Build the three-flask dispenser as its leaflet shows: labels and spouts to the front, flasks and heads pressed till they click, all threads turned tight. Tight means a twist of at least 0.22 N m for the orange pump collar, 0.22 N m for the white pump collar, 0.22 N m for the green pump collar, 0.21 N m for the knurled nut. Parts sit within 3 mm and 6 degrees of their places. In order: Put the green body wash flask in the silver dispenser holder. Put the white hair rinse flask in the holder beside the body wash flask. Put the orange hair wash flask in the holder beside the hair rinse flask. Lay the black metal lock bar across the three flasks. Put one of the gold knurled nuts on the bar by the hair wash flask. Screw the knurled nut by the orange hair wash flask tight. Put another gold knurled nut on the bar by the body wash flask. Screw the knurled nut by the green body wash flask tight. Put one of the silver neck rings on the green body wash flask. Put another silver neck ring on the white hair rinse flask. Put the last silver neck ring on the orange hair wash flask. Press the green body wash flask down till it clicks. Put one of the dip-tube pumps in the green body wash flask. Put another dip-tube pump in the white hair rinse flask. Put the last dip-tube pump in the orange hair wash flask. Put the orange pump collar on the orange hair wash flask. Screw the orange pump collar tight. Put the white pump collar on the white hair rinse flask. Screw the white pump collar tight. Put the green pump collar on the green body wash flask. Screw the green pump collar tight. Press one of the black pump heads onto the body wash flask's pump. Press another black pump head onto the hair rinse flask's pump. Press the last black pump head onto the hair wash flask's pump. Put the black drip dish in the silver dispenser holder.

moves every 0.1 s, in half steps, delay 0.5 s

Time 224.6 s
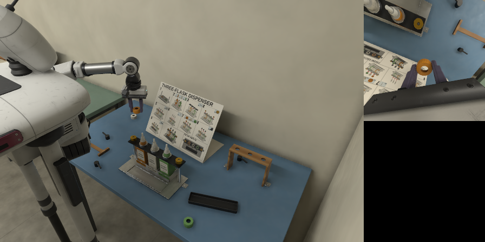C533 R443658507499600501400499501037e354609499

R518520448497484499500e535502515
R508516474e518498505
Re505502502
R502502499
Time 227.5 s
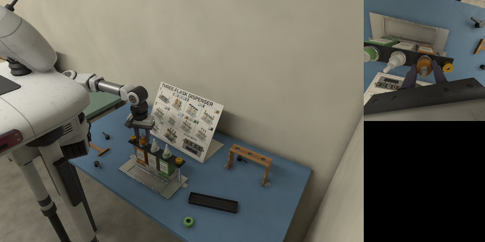C533 R454677475500600500405500531037e371622512

R500504500500618500500e496496500
R500502500498618501500e498502501
R500502500498618501500e498504501
R502502499498618501500e498496501
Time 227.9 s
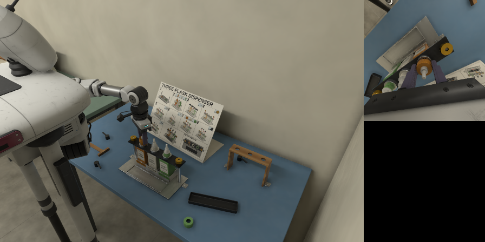C533 R454677475500600500458500591037e374632514

R502502499498618501500
R500502500497618499500e497504499
R500504500497618499500e499504498
R500504500500618500500e498504501
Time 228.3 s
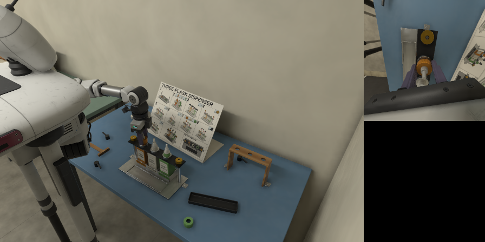C533 R454677475500600500529500596037e374632514

R502502499500618500500e500496500
R502502499498618501500
R500504500498618501500e495490498
R500502500497618499500
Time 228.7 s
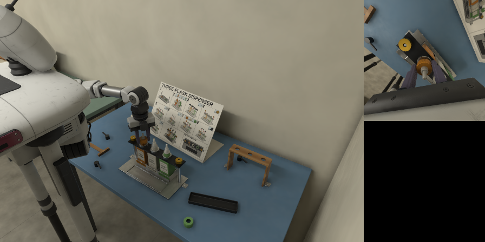C533 R454677475499600500590500543037e374632515

R500502500497618499500e497506499
R502502499500616500500e498498501
R502502499500604500500
R502502499500584500510
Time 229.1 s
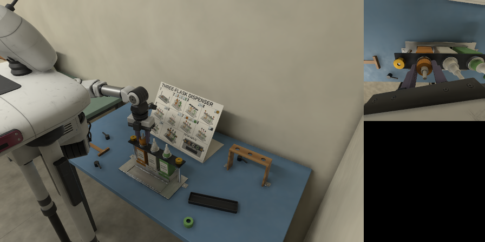C533 R454677475500600500588501453037e374632515

R503502501498542501509
R500502500499498498500
R500502500499456498500
R500500500500428500500e490466493
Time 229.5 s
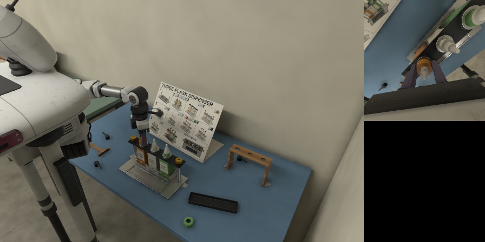C533 R454678475500600500535500406037e374632514

R501498502500406500500
R500498500502394499500
R500500500502388499500
R500500500500388500500
